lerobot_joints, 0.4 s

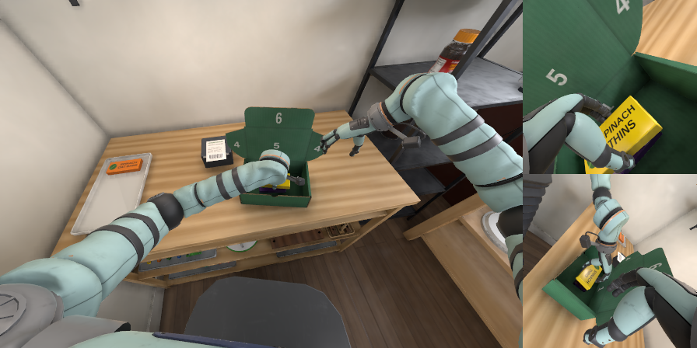R joints 57 55 -30 99 122 -96 -11, 503 -171 1017, 11 -1 -99, 9 100 0, 63, tips 13 2 105, 18 77 106, 4 77 105. L joints 53 18 -51 97 51 -113 103, 504 1 862, -1 1 -100, -100 -3 1, 53, tips 12 -3 105, 18 -69 105, 3 -70 105. Torso joints 253. Base. Head 6 46. Camera 133 7 1372, 60 7 -79, 10 -99 -1
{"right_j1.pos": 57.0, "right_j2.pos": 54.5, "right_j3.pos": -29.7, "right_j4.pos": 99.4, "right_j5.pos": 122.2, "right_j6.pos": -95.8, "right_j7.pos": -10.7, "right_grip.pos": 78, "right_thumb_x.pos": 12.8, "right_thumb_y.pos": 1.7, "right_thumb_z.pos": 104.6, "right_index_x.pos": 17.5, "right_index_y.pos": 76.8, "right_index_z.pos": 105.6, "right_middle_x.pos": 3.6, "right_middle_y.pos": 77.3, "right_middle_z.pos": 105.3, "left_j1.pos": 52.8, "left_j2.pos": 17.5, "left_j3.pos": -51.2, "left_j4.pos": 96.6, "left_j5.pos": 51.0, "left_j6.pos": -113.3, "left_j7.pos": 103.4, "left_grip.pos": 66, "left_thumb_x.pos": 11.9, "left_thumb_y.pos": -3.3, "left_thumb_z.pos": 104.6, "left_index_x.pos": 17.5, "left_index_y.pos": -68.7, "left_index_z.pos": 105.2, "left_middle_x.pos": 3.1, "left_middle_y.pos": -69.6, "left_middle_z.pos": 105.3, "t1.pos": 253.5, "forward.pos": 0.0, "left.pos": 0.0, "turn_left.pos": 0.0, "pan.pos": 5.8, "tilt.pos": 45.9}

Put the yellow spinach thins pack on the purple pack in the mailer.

{"right_j1.pos": 57.0, "right_j2.pos": 54.5, "right_j3.pos": -29.6, "right_j4.pos": 99.4, "right_j5.pos": 122.3, "right_j6.pos": -95.8, "right_j7.pos": -10.7, "right_grip.pos": 78, "right_thumb_x.pos": 12.8, "right_thumb_y.pos": 1.6, "right_thumb_z.pos": 104.5, "right_index_x.pos": 17.6, "right_index_y.pos": 76.6, "right_index_z.pos": 105.9, "right_middle_x.pos": 3.6, "right_middle_y.pos": 77.7, "right_middle_z.pos": 105.3, "left_j1.pos": 51.1, "left_j2.pos": 18.0, "left_j3.pos": -53.4, "left_j4.pos": 94.4, "left_j5.pos": 46.7, "left_j6.pos": -107.2, "left_j7.pos": 101.7, "left_grip.pos": 48, "left_thumb_x.pos": 12.7, "left_thumb_y.pos": -14.4, "left_thumb_z.pos": 104.5, "left_index_x.pos": 17.4, "left_index_y.pos": -61.8, "left_index_z.pos": 104.7, "left_middle_x.pos": 3.4, "left_middle_y.pos": -65.3, "left_middle_z.pos": 105.0, "t1.pos": 253.5, "forward.pos": 0.1, "left.pos": 0.0, "turn_left.pos": 0.0, "pan.pos": 5.8, "tilt.pos": 45.9}
